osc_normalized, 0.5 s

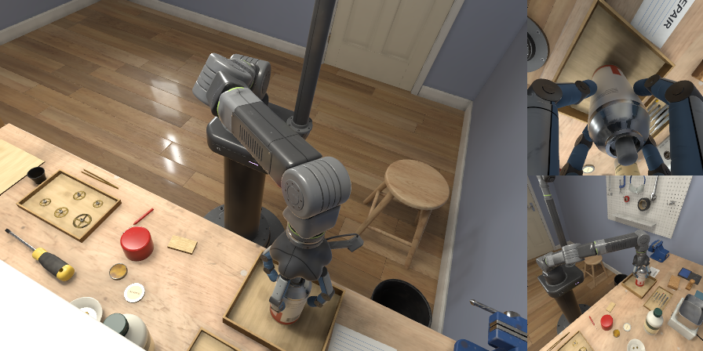R 549 382 989, 13 8 -99, 98 -17 11, 66, tips 0 -40 146, 40 0 146, 0 42 146, -41 1 146. Camera 834 406 1599, -62 -24 -75, -45 89 8

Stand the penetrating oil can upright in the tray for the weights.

[-0.110, -0.079, 0.405, 0.005, 0.005, -0.001, -0.17, 0.000, -0.074, 0.003, 0.079, 0.000, 0.000, 0.000, 0.078, 0.001, -0.072, 0.000, 0.000]
